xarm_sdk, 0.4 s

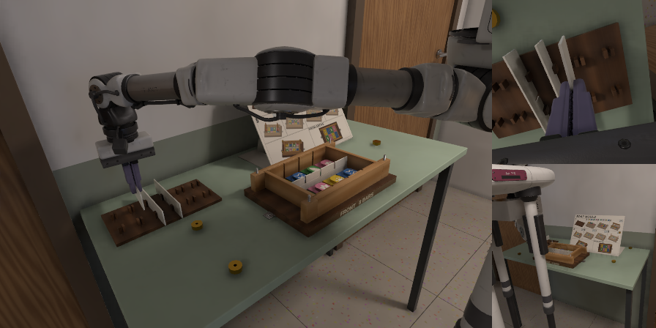R 726 487 113, 0 1 -100, 11 99 1, 2. Base. Camera 77 634 445, 73 -53 -44, -61 -79 -7
arm.set_servo_cartesian([726.1, 486.5, 112.6, 179.3, -0.1, 173.9])
arm.set_gripper_position(13)
base.move(0.0, 0.0, 0.0)

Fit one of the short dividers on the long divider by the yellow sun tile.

arm.set_servo_cartesian([696.4, 410.9, 141.4, 179.9, -0.3, 139.3])
arm.set_gripper_position(0)
base.move(-0.3, -0.1, 0.0)
